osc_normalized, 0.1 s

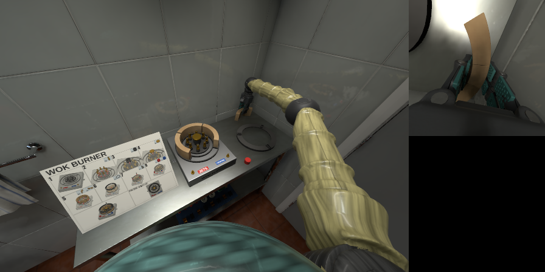R 1023 -471 61, 9 4 -100, 92 37 10, 31. Base. Camera 133 -14 681, 71 -11 -69, -16 -99 0

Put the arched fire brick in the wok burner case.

[-0.065, 0.053, 0.097, -0.006, 0.000, -0.025, 0.63, 0.000, 0.000, 0.000]
